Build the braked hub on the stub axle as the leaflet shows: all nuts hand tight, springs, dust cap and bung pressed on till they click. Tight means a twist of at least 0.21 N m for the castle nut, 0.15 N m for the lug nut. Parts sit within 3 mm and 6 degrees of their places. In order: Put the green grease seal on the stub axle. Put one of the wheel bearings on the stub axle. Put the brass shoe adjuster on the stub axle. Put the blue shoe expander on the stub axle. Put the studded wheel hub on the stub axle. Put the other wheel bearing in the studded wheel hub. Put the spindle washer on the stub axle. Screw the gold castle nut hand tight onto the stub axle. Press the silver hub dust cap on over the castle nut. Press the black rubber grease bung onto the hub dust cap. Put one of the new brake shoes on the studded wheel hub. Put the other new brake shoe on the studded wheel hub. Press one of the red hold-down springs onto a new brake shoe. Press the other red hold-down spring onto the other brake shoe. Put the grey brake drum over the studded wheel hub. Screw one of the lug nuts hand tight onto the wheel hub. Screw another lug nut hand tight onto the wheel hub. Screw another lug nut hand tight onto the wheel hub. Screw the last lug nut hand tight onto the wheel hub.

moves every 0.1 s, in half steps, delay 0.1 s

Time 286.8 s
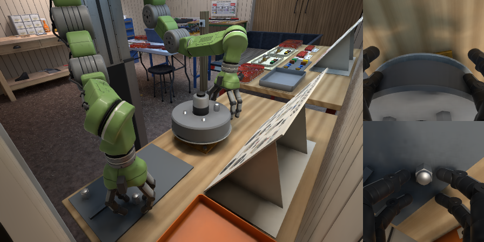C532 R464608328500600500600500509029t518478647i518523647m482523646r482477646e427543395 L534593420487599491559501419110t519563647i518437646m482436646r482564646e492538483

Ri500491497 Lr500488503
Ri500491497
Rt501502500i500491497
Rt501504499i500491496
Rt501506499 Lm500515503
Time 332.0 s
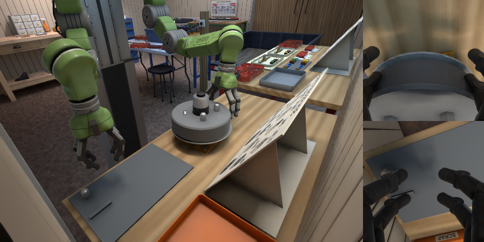C532 R440589348501600501584499555037t519474646i518526646m482526647r482474647e412545417 L533593421490599491563500423110t519563647i518437646m482435646r482565646e489539485

R431546467498490500500 Lm500513502
R450534477500494502500
R471518487 Lr500481503
Lm500514502
R494502497498500500500 Lr500480503
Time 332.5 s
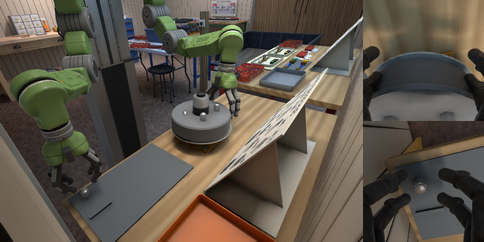C532 R426599341500600501580499561037t519474646i518526646m482526647r482474647e410547414 L533593421490599491563499423110t519563647i518437646m482435646r482565646e489539485

Lm500515502
hold
Lr500479503
L477500490502502504500m500516503
R494502497
Re502458500 Lr500478503
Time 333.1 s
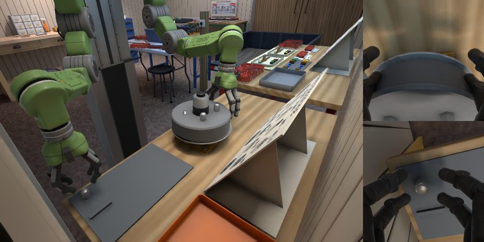C532 R426600341500600500580500561037t519474646i518526646m482526647r482474647e410547415 L533593421490599491563500423110t519563647i518437646m482435646r482565646e489539485

R494502497
R494502497 Lm500517503r500477503
hold
hold
Lm500518503r500476503
hold
hold
Lm500519503r500475504
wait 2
Lr500474503
Lm500520502
R494502497t500503500i500498500m500497500r500502500
R492508497500498498500t500503499i500496499m500495499r500505499
R492516495t500508498i500488497m500488497r500512497 Lm500521503r500473503
R492520495500498498500t500501500i500498500m500497500r500502500
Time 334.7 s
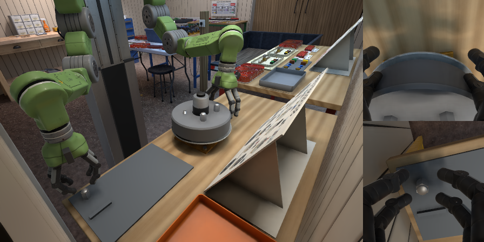C532 R426601341500600500579500561032t519476646i518524646m482523646r482477646e410547415 L533593421490599491563500423110t519563647i518437646m482436646r482565646e489539485

R492522497500496500500t500506499i500492498m500491498r500508498 Lr500473502
R492524499t500497502i500505502m500505502r500495502
R492526497t500497501m500505501r500495501 Lm500522503r500472502
R494524497m500507501
R494516497 Lm500523502
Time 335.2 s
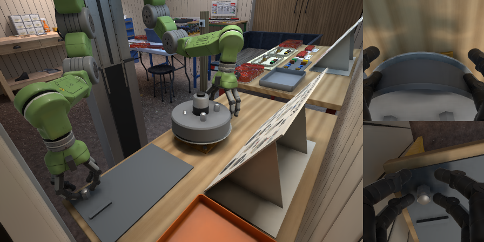C532 R425606340500600500578500563029t519477647i518522646m482521647r482478646e410548415 L533593421490599491564500423110t519563647i518437646m482435646r482564646e489539485

hold
Lr500472502
R496502498 Lm500524503
hold
Rm500496501r500504501 Lr500471502
Rm500491497r500509497
Rm500491497r500509497 Lm500525503
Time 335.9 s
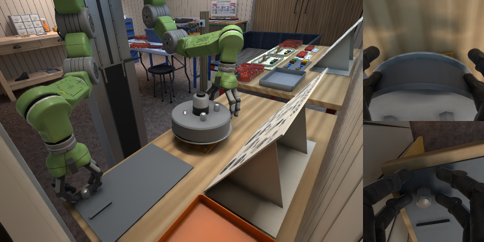C532 R425608340500600500578500563031t519476647i518524647m482523647r482477647e410549415 L533593421490599491564500423110t519563647i518437646m482435646r482564646e489539485

Rm500491497r500509497 Lr500471502
Rm500491497r500509497
Lm500526503r500470502
hold
hold
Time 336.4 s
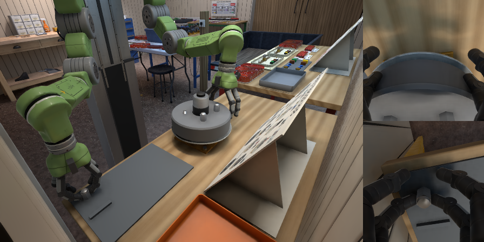C532 R425608340500600500578500563031t519476647i518524647m482516644r482485645e410549415 L533593421490599491564500423110t519563647i518437646m482436646r482564646e489539485

Lm500527502
hold
Lr500469502
hold
Lm500528502
R494500499
R498492502500496498500
R504482504500490498500 Lr500468502
R518466516500478500500
R535454530502466500500 Lm500529502
R550444543502456500500
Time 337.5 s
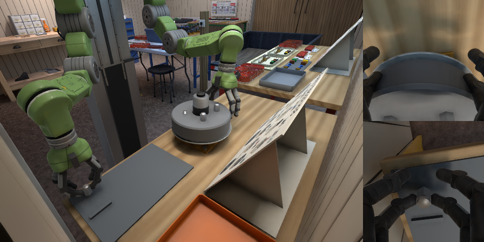C532 R427604342500600500573500568031t519476647i518524647m482515644r482485645e410548417 L533593421490599491564500423110t519563647i518437646m482436646r482564646e489539485

R559440550502452498500
R565438555502448498500 Lr500467502
R565438555502448498500 Lm500530502
R567442555502448498500
R569444557502448498500
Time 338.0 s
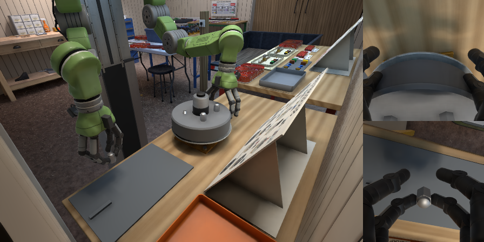C532 R443588356500600500538500592031t519476647i518524647m482515644r482485645e411544423 L533593421490599491564500423110t519563647i518437646m482436646r482564646e489539485

R570452559502448500500
R572462562502448500500e509464509 Lm500531502e500502496
R576474564502446498500e509470507 Lr500466502e500504496
R579484568502446498500e514480503 Le500504496
R579494568502448498500
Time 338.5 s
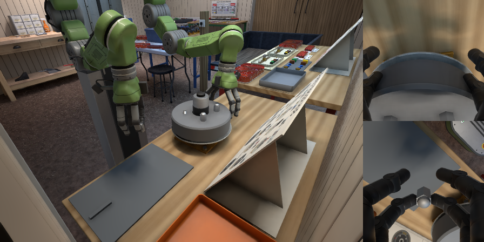C532 R461577370499600500498500600031t519476647i518524647m482515644r482485645e412536426 L533593421490599491564500423110t519563647i518437646m482436646r482564646e489540484

R580498566502448498500
R580500566502448498500 Lm500532502
R578500566502450498500 Lr500465502
R572498562502454496500
R561498553502458496500
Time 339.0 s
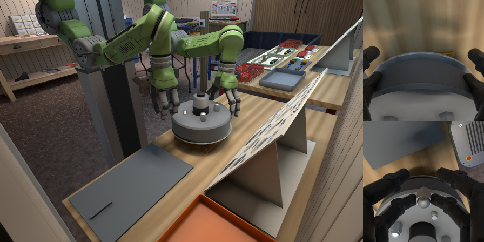C532 R484576391498600500449499586031t519476647i518524647m482515644r482485645e419534426 L533593421490599491564500423110t519563647i518437646m482436646r482564646e489540484

R544498539502468498500
R528500525500480498500 Lm500533502
R511500509500490498500
Lr500464501
R494498497
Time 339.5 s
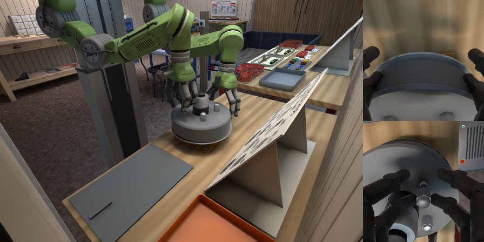C532 R496576401499600500430499571031t519476647i518524647m482515644r482485645e425534426 L533593421490599491564500423110t519563647i518437646m482436646r482564646e489540484

Lm500533502
hold
hold
R494498497 Lm500534502r500463501
R494496497
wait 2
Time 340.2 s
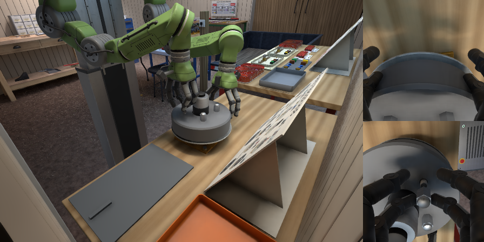C532 R496576401499600500429499571031t519476647i518524647m482515644r482485645e426534426 L533593421490599491564500423110t519563647i518437646m482436646r482564646e489540484

hold
hold
Lm500535502r500462501
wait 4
Lr500461501
hold
hold
R488500495
R485502490498500498500 Lm500536501
R487504493
R492506495 Lr500460501
R494508497
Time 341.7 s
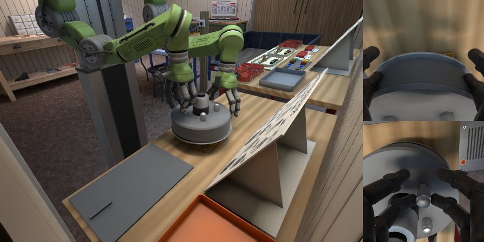C532 R495577400500600499429500571031t519476647i518524647m482515644r482485645e424534426 L533593421490599491564500423110t519563647i518437646m482436646r482564646e489540484

R494510497
R494510497
R494508497
R494506497
R494506497 Lm500537501
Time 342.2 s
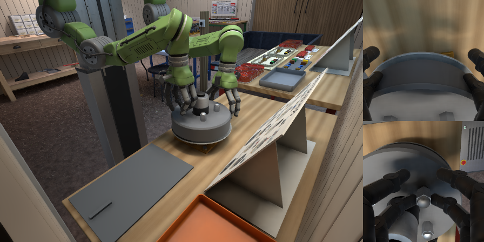C532 R495579400500600499429500571031t519476647i518524647m482515644r482485645e424535426 L533593421490599491564500423110t519563647i518437646m482436646r482564646e489540484

R494504497 Lr500459501
R494504499500506500500
R490502503500538500500 Lr500459500
R487500507500574500500
R487500509500594498500
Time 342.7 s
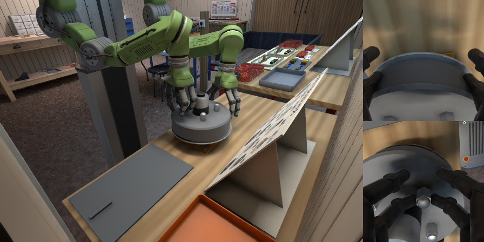C532 R494580400499600499443500582031t519476647i518524647m482515644r482484644e424536426 L533593421490599491564500423110t519563647i518437646m482436646r482564646e489540484

R489500511500598498500
R493500511500598500500 Lr500458500
R495500512502598500500 Lm500538501
R497500512502596500500
R499500512502590500500
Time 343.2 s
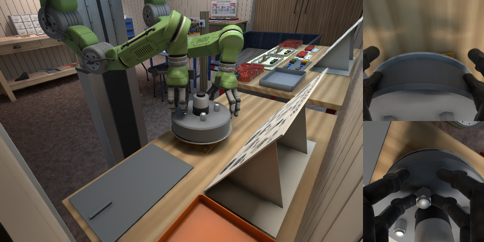C532 R494580404499600499526501597031t519476647i518524647m482515644r482485644e423541427 L533593421490599491564500423110t519563647i518437646m482436646r482564646e489540484

R497500506500558500500
R494500501500524500500
hold
Lm500538500
R492500499502498498500t500503500i500497500m500505502r500495502 Lr500457500
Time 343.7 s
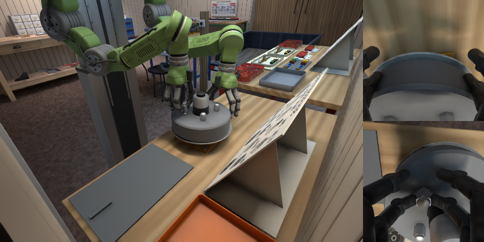C532 R494580405499600499558501582031t519476647i518524647m482515644r482485644e424543427 L533593421490599491563500423110t519563647i518437646m482436646r482564646e489540484

R487498505502494498500t500505500i500495500
R483498512502486496500t500505500i500495500r500496502
R475498509500474496500t500505500i500495500m500502501e477490510 Lm500539500e500502496
R468500501500460498500t500505500i500495500
R468498481500442500500t500504499i500493498m500494499r500507498
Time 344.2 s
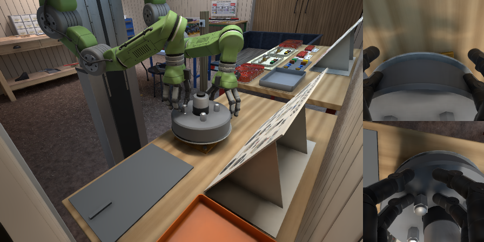C532 R491580408500600500546499589019t519483647i518518647m482520646r482480647e421542428 L533593421490599491564500423110t519563647i518437646m482437646r482564646e489540484

R475500465500430500500t500516493i500476489m500475490r500526489
R486498460500432500500t500501500i500499500m500496500r500504500
R499500466500446500500t500505499i500494498m500494498r500506498
R534498479500470500500t500494503i500509504m500507504r500492504e540482484 Le500502496
R563498496r500495503
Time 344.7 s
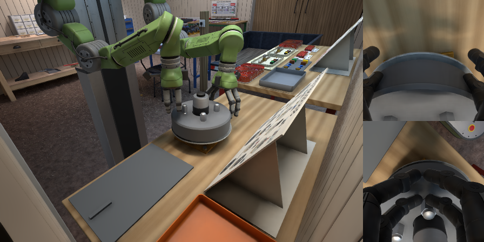C532 R489580400500600501495499600000t519491645i518507644m482509644r482491644e419539428 L533593421490599491564500423110t519563647i518437646m482437646r482564646e490540484

R556492518
R500502496500500500500m500507504r500498501 L500502496500500500500 B500500500
Rm500503501 Lm500537500
Rm500498500
Rm500496499 Lm500529500r500473498
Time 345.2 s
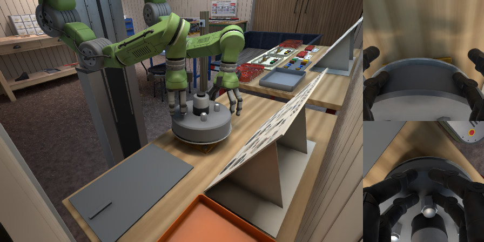C532 R491582400497600501492499600012t519486647i518514646m482520648r482486647e422537427 L535594422491599492565499424110t519563647i518437646m482444647r482549649e490541485

Rm500494499 Lm500528500r500476499
Rm500492498 Lm500526501r500478499
R500494500500500496500m500492498 Lm500524501r500480500
R504490502499500494500m500491497 L485498490m500523501r500483500
R508490503499500494500m500491497 Lm500521501r500485500
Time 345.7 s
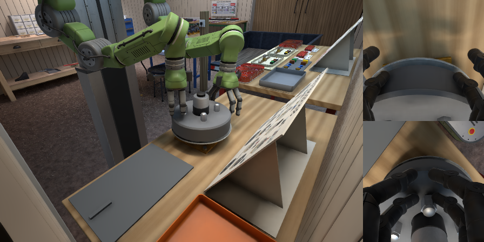C532 R491581400499600501492499600012t519486647i518514646m482518648r482486647e422537427 L535594422492599492565499424110t519563647i518437646m482445648r482551649e490541484

R514494499m500491497 Lm500519501r500487500
R519496496m500490497 Lm500518501r500489500
R521498492 Lm500516501r500491500
R519498490m500488496 Lm500514501r500493500
R515498491 Lm500512501r500495500
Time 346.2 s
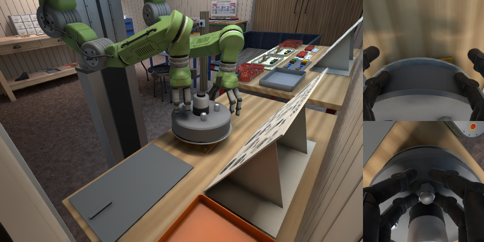C532 R496580401500600500492500600012t519486647i518514646m482517648r482485647e425537426 L535594422492599492565500424110t519563647i518437646m482446648r482552648e490541484

R507500493m500489496 Lm500510501r500497500
Lm500509501r500499500
Rm500501500 Lm500507501r500501500
Rm500506502 Lm500505501r500502500
Rm500507502 Lm500504501r500503500
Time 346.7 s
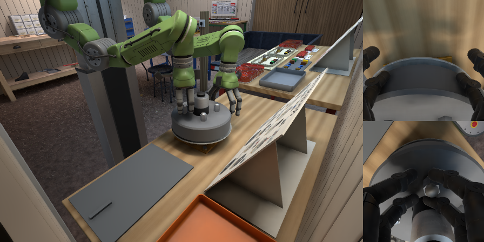C532 R498580400500600500493500600012t519486647i518514646m482507644r482485647e427537425 L535594422491599493564500423110t519563647i518437646m482445648r482555648e490541484

Rm500506502 Lm500503501r500503500
Rm500505501 Lm500503501r500503500
R498500500m500504501 Lm500503500r500502500
Rm500502501 Lm500503500r500502500
Rm500499500 Lm500503500
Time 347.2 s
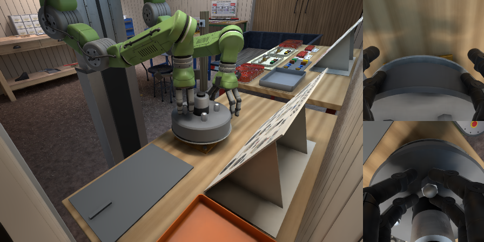C532 R498580400500600500493500600012t519486647i518514646m482515647r482485647e427537425 L534594421491599492563500423110t519563647i518437646m482440648r482561647e490541484

R498498500 Lm500503500r500501499
Lm500503500
R498498504500498500500
R496498516500494500500 Lm500503501
R490498521498492500500
R473498513500494500500
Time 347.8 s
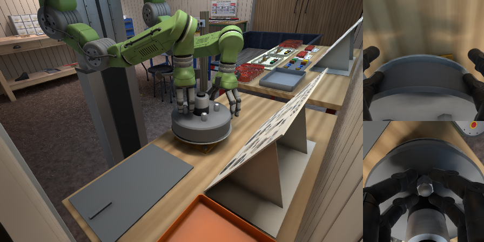C532 R498580402500600500490500599012t519486647i518514646m482514647r482485647e427537426 L534594421491599492564500423110t519563647i518437646m482437647r482563646e490541484

R458498502 Lm500504501
R450500497
R452502493
R472500481r500508498
R505498474 Lr500498501
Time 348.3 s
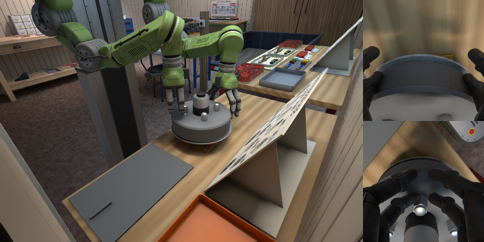C532 R489580402501600500488500599012t519486647i518514646m482514647r482484647e419538428 L534594421491599492564500423110t519563647i518437646m482437647r482564646e490541484

R548500487r500501499
R566500505r500499500
R546496523
R499500528m500493498 Lr500496501
R446498517m500498499
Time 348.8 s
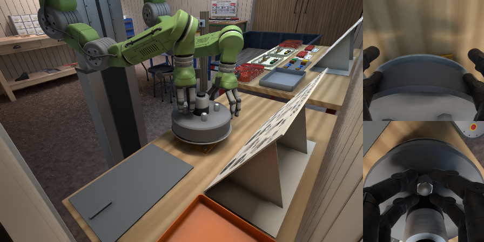C532 R499580403499600500488500599012t519486647i518514646m482515647r482486646e428536426 L534594421491599492564500423110t519563647i518437646m482436646r482564647e490541484

R428498497 Lm500506501
R448502477r500505499
R495500471r500509498 Lm500506501r500498500
R548500483r500503499
R568500505
